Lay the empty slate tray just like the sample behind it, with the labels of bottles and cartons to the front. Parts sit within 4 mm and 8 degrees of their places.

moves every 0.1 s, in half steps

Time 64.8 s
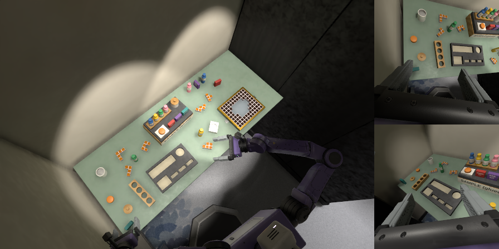C569 R547783326411545498504511599094e679763312 L448782240486580558586480548094e535713217

hold
R500504500 L500506500
R500518500e500518500 L500518500e500518500
R500538500e500536500 L500538500e500536500
R500556500e500552500 L500554500e498550500
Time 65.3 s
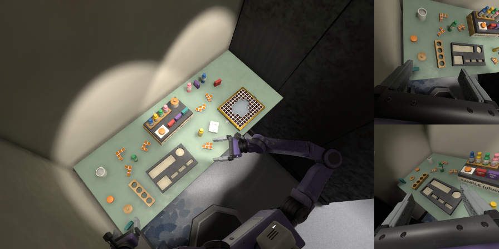C569 R547786326411545498504511599094e679765312 L448785240486580558586480548094e534715217

R500562500e500556500 L500562500e496554500
R500560500e500554500 L500558500e498554500
R500550500e500552500 L500550500e502554500
R500532498e500544500 L500534500e504546498
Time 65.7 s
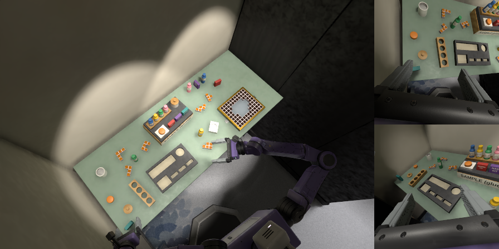C569 R547796327410545498504511599094e679775312 L448795240486580558586480548094e534725217

hold
hold
R500500500
L500500498
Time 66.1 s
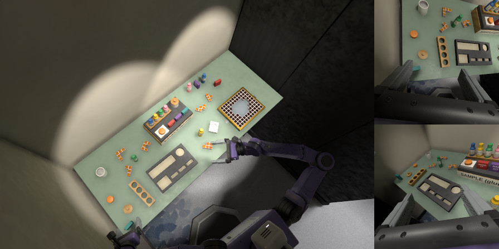C569 R547798326410545498504511599094e679778312 L448797240486580558586480548094e535728217

hold
hold
Le499496490
Le498488470
Le497480450
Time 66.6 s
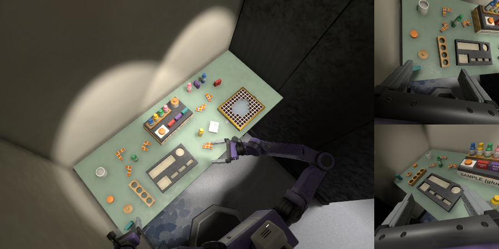C569 R547798327410545498504512599094e679778312 L448798240486580558586480548094e535727215

Le497480446
hold
hold
hold
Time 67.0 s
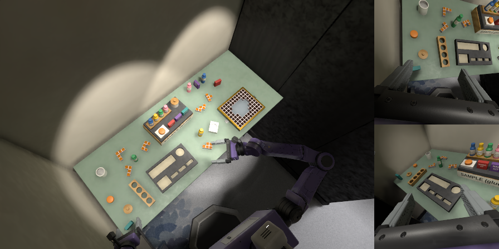C569 R547798326411545498504511599094e679778312 L448797240486580558586480548094e534725208

hold
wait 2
B500500499
B500500492
B500500480
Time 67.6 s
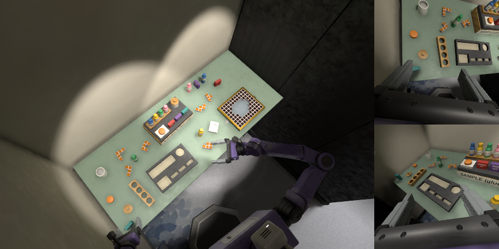C569 R548798327411545499504511599094e680778312 L448798241487580559586480547094e534725209

L502500502 B500500466
R504500502 L502498504 B500500455
B500500445
B500500437
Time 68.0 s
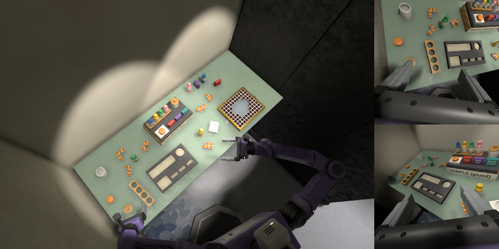C569 R563798332411545510517511598094e692778300 L453797259494580560591480536094e535725216

R502500500 L502500502 B500500431
B500500426
B500500423
B500500422
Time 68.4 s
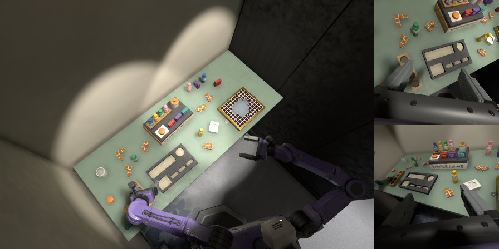C569 R591798336415545529538511592094e710778277 L468798289507580560597480515094e539725229

B500500424
B500500428
B500500434
B500500441
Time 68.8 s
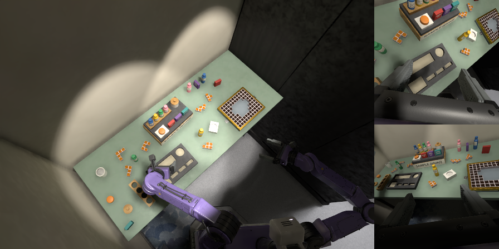C569 R619798333424545547556512582094e723778250 L489797314520580556598480494094e545725241

B500500450
L498500498 B500500461
B500500473
R496500500 L496500498 B500500486
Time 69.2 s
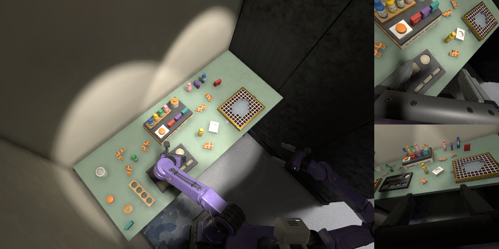C569 R635798329430544556566512574094e727778234 L503797326527580554596480482094e549725247

L496500498 B502500496
B509500501
R498500502 B520500501
B531500501
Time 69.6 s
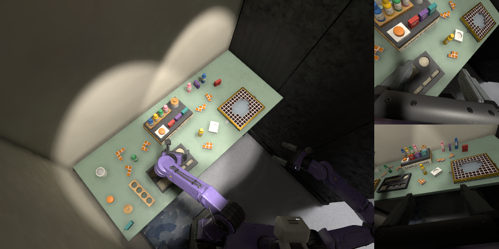C569 R636797332430544556567511574094e728778238 L504797329527580554596480481094e550725251

B540500500
L501504508 B548500500
B555500500
B561500500
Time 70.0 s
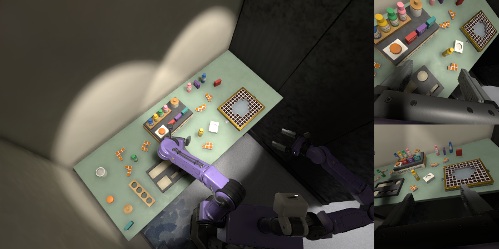C569 R638798353430544556567511574094e730778257 L506797350527580554596480481094e552725271

B565500500
B568500500
B569500501
B568500501
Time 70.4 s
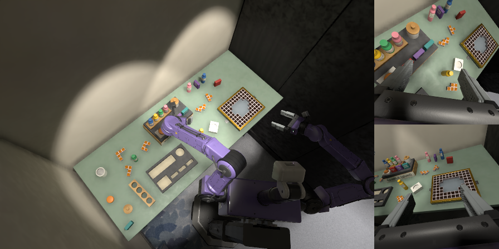C569 R641798382430545556567512574094e733778286 L509797379527580553596480482094e555725299

B565500500
B560500500
B555500500
B548500500
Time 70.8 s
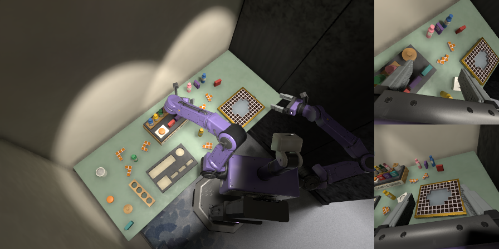C569 R644798408430545556566512574094e735778312 L512798405527580553596480482094e558725325

B540500500
B530500500
B521500500
hold
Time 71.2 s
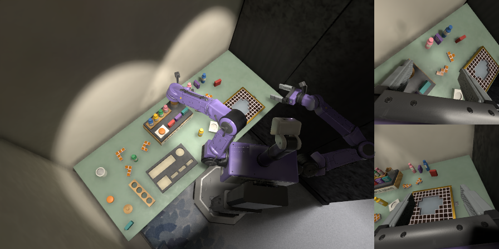C569 R645798422430545556566512574094e737778326 L513798420527580553596480482094e559725339

B502500503
B500500509
B500500519
B500500528
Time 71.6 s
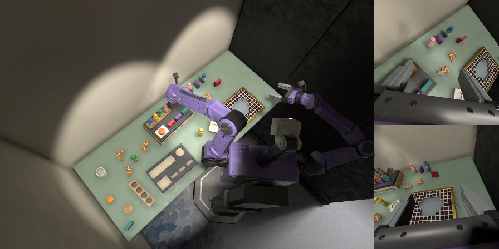C569 R642798423429544554565511576094e736778330 L510797417526580554597480484094e558725339

R496502504 B500500536
B500500543
L498500496 B500500551
R498498498 B500500558
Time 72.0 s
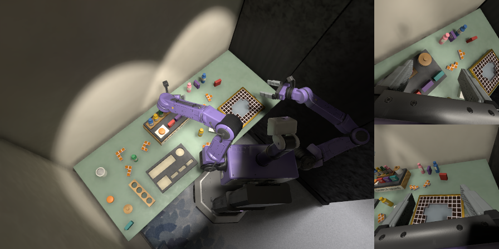C569 R626798427422545545555512583094e731778347 L496797404519580557598480496094e554725333

L498500498 B500500564
B500500569
R498500500 L498500498 B500500573
B500500577
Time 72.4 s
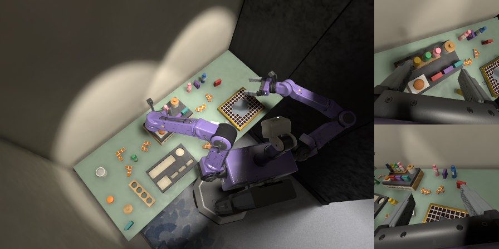C569 R600798429415545528537512592094e719778371 L477797380507580560597480516094e548725321

B500500580
B500500583
B500500583
B500500583
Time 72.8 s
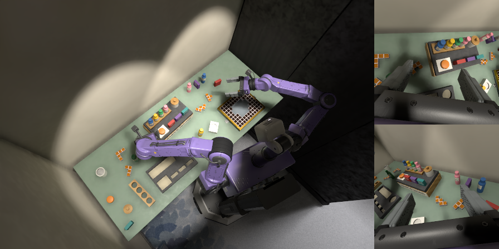C569 R568798423411545507513512598094e698778397 L461797346492580559590480539094e544725307

B500500582
B500500581
B500500578
B500500575
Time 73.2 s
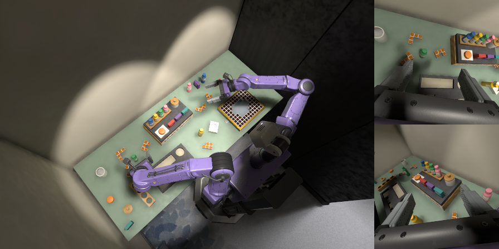C569 R540798411412545485489511599094e672778417 L454797310478580556578480559094e544725292

B500500570
B500500564
B500500558
B500500551
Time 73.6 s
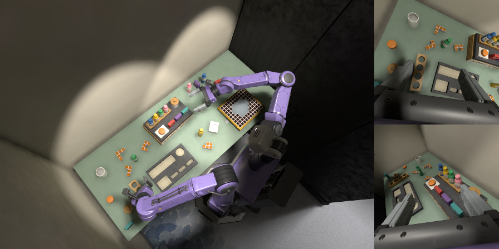C569 R519798396416545468470511595094e648778427 L455798281468580551565480574094e547725280

L500500502 B500500544
B500500536
R502500502 B500500528
L500498502 B500500520
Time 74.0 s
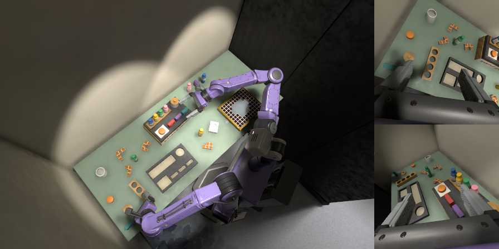C569 R509798386420545459460511591094e633778431 L458798264462580547556480580094e549725274

B500500511
R502500502 L500498504
hold
L500500502
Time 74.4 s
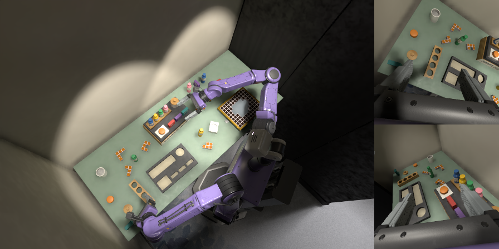C569 R507798384421545457458511590094e631778432 L459797262461580546554480581094e550725273

hold
hold
hold
L496504502
L489516509500502502500e489498489
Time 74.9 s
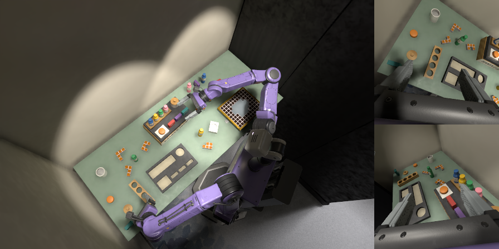C569 R508798384421545457458511590094e631778432 L459798262461580546554480581094e550725273

L475536518500506504500e476498475
L462558529501508508500e463498458
L450580539501510512500e448500445
L445594554499512514500e437504432
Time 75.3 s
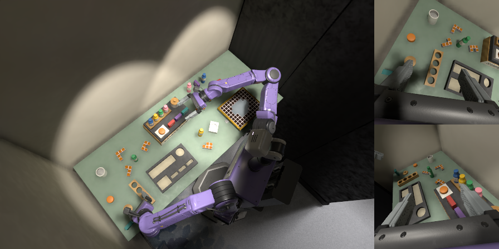C569 R508798384421545457458511590094e631778432 L452808267460578548559482579094e544724267

L446604566499512516500e429512420
L451606577497512518500e424520413
L459602585495510520500e424528407
L469590586493508518500e426536405
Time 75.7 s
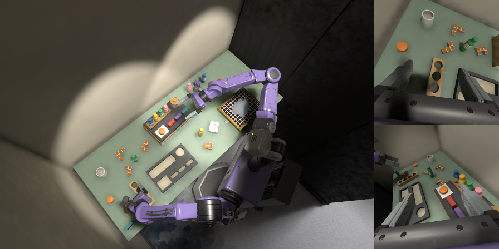C569 R508798384421545457458511590094e631778432 L443826280455575549566490574094e531727254

L479572584493506516500e432544404
L487554577493506514500e440550408
L492538567493504512500e450552415
L495524554493502510500
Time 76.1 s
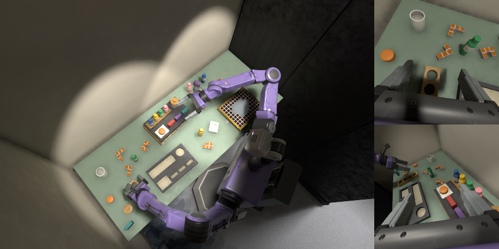C569 R508798384421545457458511590094e631778432 L441836293451573548569499573094e521735239

L499512540493500508500
L500504528e479534455
Le486522469
hold
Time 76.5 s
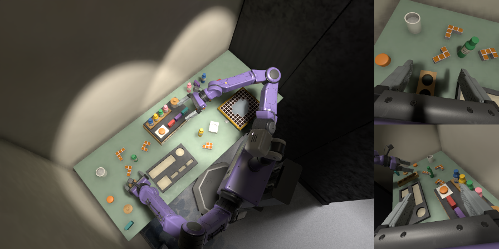C569 R508798384421545457458511590094e631778432 L441836297449573545569503573094e516741230

L500500502
hold
hold
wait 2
L500500502498502500500
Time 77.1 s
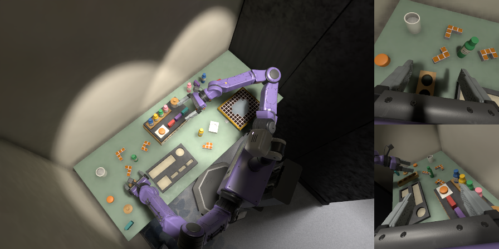C569 R508798384421545457458511590094e631778432 L441837298449573546569503573094e516742229

L500500506498502502500e495512488
L501500514496500502500e488528471
L501496518494498502500e483544449
L503492518492498503500e480554445
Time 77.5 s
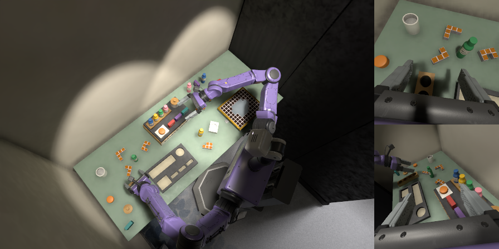C569 R508798384421545457458512590094e631778432 L441837300448573544569505572094e514745226

L505484516490498501500e480566437
L507476508488498497500e481578429
L510468495488498493500e485590427
L513462479487498491500e493598424
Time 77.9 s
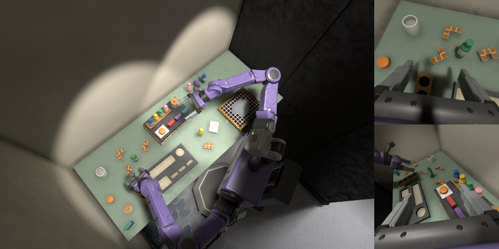C569 R508798384421545457458511590094e631778432 L442833301448576539568509573094e511757215

L516458461489498487500e501602428
L521456447491498483500e510600433
L524458436493498478500e516596441
L528464434495500478500e519584453
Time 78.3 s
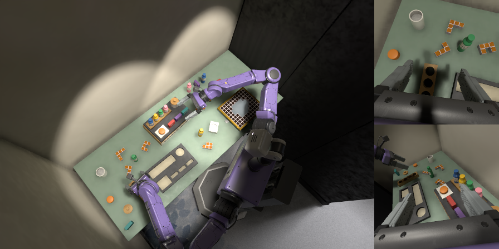C569 R508798384421545457458511590094e631778432 L445826294455583534568507573094e512774203

L528470436497500480500e522574461
L527478446499500482500e518556473
L520486461499500486500e515542479
L513492477e507520492
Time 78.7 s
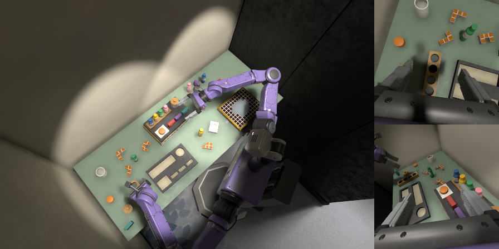C569 R508798384421545457458511590094e631778432 L449821284464587533569501573094e516786197

hold
hold
hold
hold
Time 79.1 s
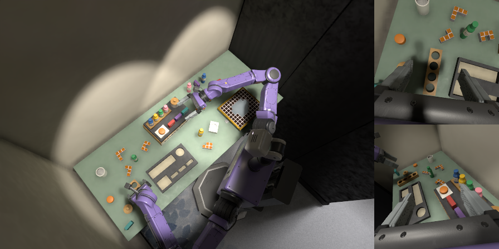C569 R508798384421545457458511590094e631778432 L450821283465588533569500573094e516787197

L500528498500500500471
L500560498
L500594498
L500608498
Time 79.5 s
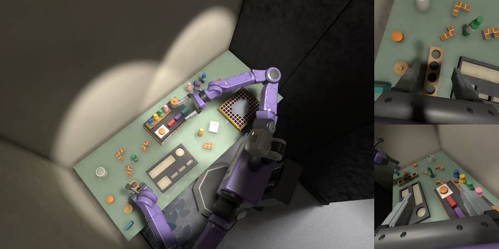C569 R508798384421545457458511590094e631778432 L450829282465588533569500573065e517789196

L502610500500502500500
L502598500
L502576500
L500556500500500500500
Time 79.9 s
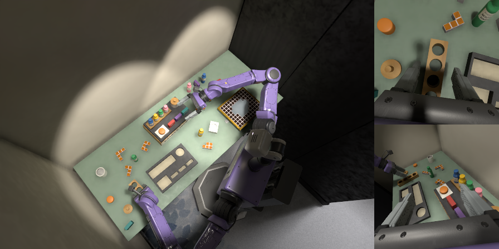C569 R508798384421545457458511590094e631778432 L450846282466588533569500572065e517792196

L500534500
hold
hold
hold
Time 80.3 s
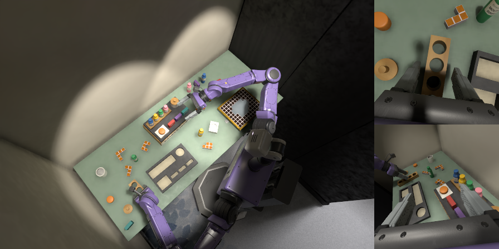C569 R508798384421545457458511590094e631778432 L450850282466588533569500572065e516792196

hold
L502514500
L502528500500500500493
L502534500
L500530500500500500496
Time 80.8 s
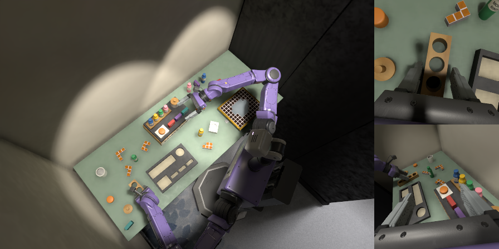C569 R508798384421545457458511590094e631778432 L450854282466588533569500572058e516792196

L500518500
hold
hold
L500500500500500500493
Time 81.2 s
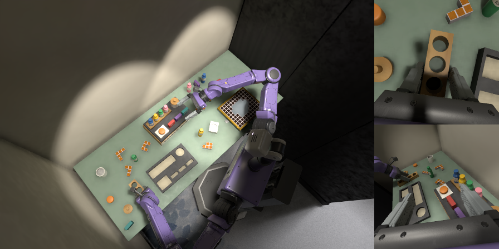C569 R508798384421545457458511590094e631778432 L450856282466588533569500572054e516792196

hold
L500500500500500500493
hold
L500498500500498500493
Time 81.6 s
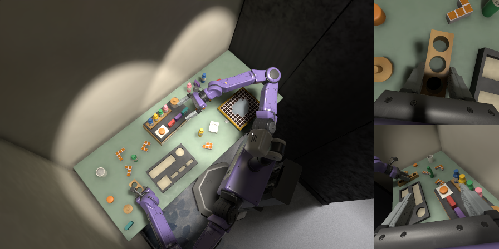C569 R508798384421545457458511590094e631778432 L450856282466588533569500572048e516792196

L500484500500494500500
L500468502500486500500
L505454508500474500500
L511448515500464500500
